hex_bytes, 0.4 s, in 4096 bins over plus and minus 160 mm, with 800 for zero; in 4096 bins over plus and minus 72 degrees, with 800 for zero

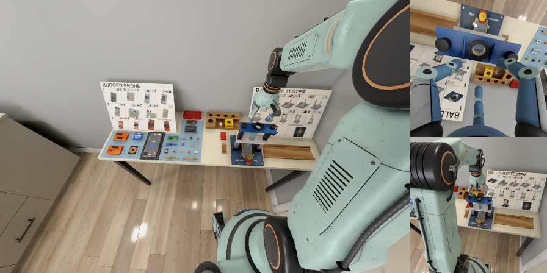R 241 474 424, 0 100 2, -93 -1 37, 71, tips 0 -43 147, 38 22 147, -37 22 146. Base. Camera 744, 0 84 55, 100 0 0

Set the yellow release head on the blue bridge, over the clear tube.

4C6AA2AF17FA81550F80F800800800800800800800800800800800800
